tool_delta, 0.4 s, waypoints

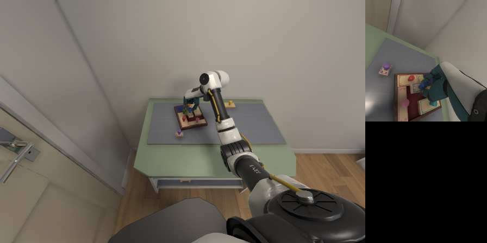R 53 515 539, -1 100 1, -93 -2 36, 5, tips 15 33 124, 15 61 126, 7 45 63, -10 42 57, -22 41 52. Base. Camera 622, 2 76 65, 100 -2 0

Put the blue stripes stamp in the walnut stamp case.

R500500525500501498495t501508498i501492498m500499501r500500500l501499500 B500500500
